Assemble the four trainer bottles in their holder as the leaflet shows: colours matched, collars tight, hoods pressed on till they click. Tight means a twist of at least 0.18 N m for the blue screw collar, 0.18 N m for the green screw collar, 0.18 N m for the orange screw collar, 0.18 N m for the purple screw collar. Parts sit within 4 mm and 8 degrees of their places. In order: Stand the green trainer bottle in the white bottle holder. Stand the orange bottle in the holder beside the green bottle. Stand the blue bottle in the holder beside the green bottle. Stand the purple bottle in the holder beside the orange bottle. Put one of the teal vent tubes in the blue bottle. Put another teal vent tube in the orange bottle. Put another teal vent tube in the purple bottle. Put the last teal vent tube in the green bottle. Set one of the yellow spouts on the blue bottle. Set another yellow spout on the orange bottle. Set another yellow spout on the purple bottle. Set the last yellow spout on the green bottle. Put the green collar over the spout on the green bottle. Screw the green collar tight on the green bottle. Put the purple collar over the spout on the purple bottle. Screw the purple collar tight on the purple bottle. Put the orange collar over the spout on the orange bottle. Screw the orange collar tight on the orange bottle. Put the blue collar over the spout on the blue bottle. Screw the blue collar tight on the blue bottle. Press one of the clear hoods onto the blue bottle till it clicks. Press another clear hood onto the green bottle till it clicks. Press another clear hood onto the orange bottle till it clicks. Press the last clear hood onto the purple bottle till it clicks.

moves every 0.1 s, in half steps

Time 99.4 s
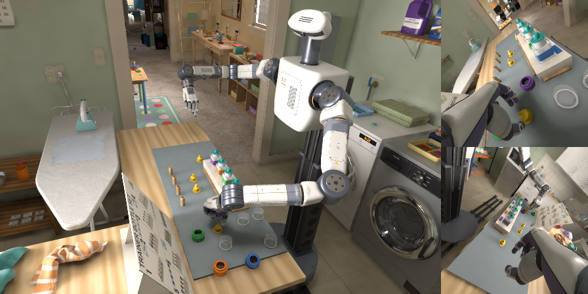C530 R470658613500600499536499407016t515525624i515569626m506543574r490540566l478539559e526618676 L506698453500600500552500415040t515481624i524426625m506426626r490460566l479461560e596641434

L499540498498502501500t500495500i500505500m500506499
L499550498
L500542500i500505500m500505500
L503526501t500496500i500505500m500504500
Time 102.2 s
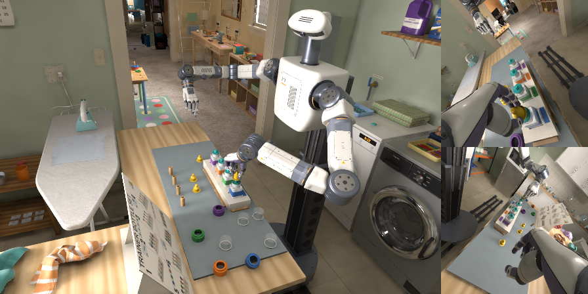C530 R470658613500600499536499407016t515525624i515569626m506543574r490540566l478539559e526618676 L525675496500600500551500414019t516472624i524438625m506437625r490457556l478458551e603639432

L498506501504500500500
L499512498504500500500
L500518500
L500520500
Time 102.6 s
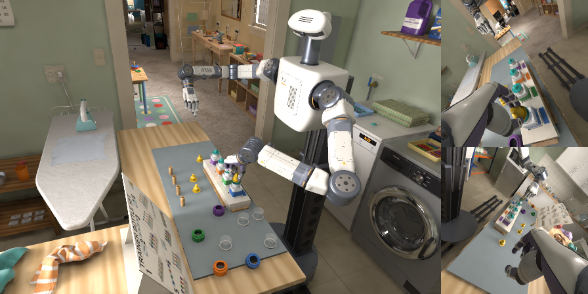C530 R470658613500600499536499407016t515525624i515569626m506543574r490540566l478539559e526618676 L525678496500600502551502414019t516472624i524438625m506437625r490457556l478458551e604640432

L500518500
L500512500
L500508500
L500504500
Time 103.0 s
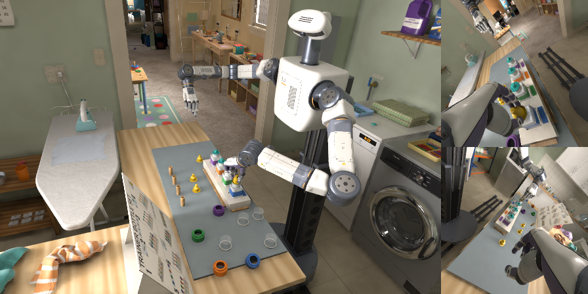C530 R470658613500600499536499407016t515525624i515569626m506543574r490540566l478539559e526618676 L525680496500600502551502414019t516472624i524438625m506437625r490457556l478458551e605641432

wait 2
Lt501493498i499503499m500503499
Lt500501500i500501500m500501500
L500498500t500502500i500498500m500498500
L500492500t500501500i500499500m500499500
L498470501t500502500i500497500m500497500
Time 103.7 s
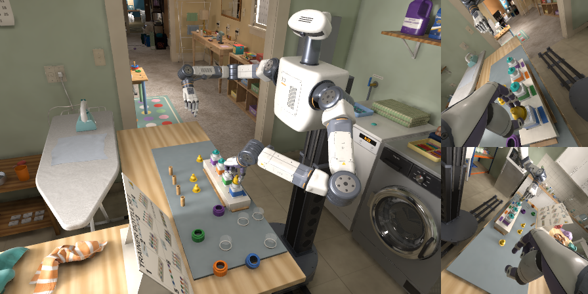C530 R470658613500600499536499407016t515525624i515569626m506543574r490540566l478539559e526618676 L525680496500600502551502414023t515474624i524436626m506436625r490457556l478458551e605641432

L494446501t500505500i500493500m500494500r500501501l500500501
L473434509t500508500i500490500m500491500r500502504
L448442521t500505500r500501503l501502505
L427486529m500496500r500502506l500501503
